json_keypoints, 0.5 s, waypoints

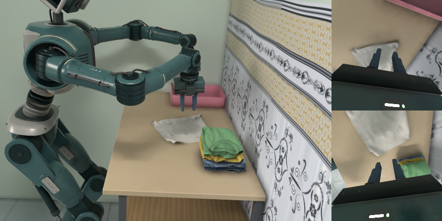R 532 -126 166, 8 20 -98, 100 3 9, 32. L 570 192 152, 7 -9 -99, 100 -1 7, 32. Base. Camera 340 -1385 646, 8 93 -37, 100 -6 6
{"right": {"points": [522.4, -149.4, 283.1, 505.8, -126.8, 163.5, 557.7, -125.0, 168.1]}, "left": {"points": [561.8, 203.4, 270.9, 596.1, 191.9, 153.6, 544.4, 192.6, 149.9]}, "base": [0.0, 0.0, 0.000]}

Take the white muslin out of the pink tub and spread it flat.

{"right": {"points": [487.5, -108.1, 188.1, 466.9, -109.1, 67.3, 507.3, -81.3, 70.2]}, "left": {"points": [414.2, 82.8, 189.8, 444.7, 90.8, 71.5, 397.7, 77.9, 68.6]}, "base": [0.0, -0.1, 0.000]}
